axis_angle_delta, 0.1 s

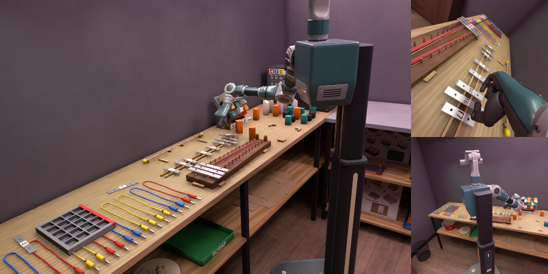R 361 -538 85, 0 1 -100, 64 77 0, 14, tips 17 26 107, 17 67 108, 7 44 74, -10 40 66, -21 39 59. Base. Camera 479 1205 670, 0 -94 -34, -100 3 -6

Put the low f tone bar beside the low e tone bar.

position: -0.1 0.0 -0.5; rotation: 0.04 0.19 -0.98 0.3; gripper: 1.4; thumb: 0.0 0.0 0.0; index: 0.1 0.0 0.0; middle: 0.0 0.0 0.0; ring: 0.0 0.0 0.0; little: 0.0 0.0 0.0
base: 0.0 0.0 0.0
